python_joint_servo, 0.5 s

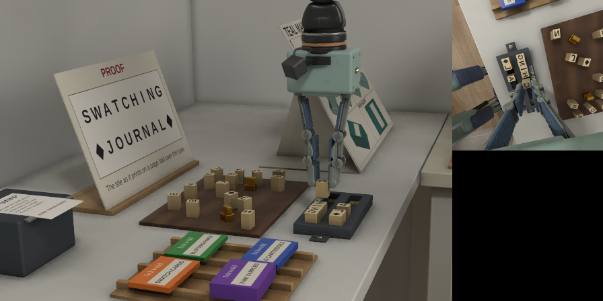R joints -28 19 -7 127 5 35 99, 376 140 71, -1 0 -100, 99 14 -1, 17. Torso joints 317. Camera -37 1144 377, 49 -84 -24, -87 -49 -3
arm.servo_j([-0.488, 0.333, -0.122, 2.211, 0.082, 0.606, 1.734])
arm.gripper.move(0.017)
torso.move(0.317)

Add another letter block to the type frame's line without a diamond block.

arm.servo_j([-0.484, 0.388, -0.113, 2.222, 0.096, 0.540, 1.723])
arm.gripper.move(0.011)
